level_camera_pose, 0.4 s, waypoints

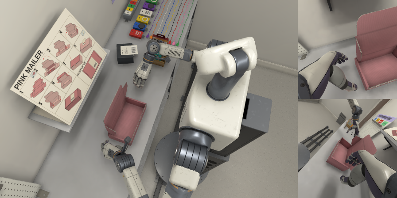R -19 1191 658, -13 99 -10, -40 -15 -91, 50, tips 16 17 124, 21 79 125, 4 83 125, -12 82 122, -27 83 109. L -166 1235 293, 13 90 42, 96 -1 -28, 87, tips 15 4 124, 21 -98 125, 4 -98 125, -13 -98 121, -28 -98 106. Base. Camera 2122, 1 91 42, 100 -1 0
R495798414487599490460485409050t500500500i500500500m500500500r500500500l500500500 L459809323513590542596499472087t500500500i500500500m500500500r500500500l500500500 B500500500

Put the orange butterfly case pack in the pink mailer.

R505792438479597485463478410042t499501500i500495500m500494500r500493500l500494500
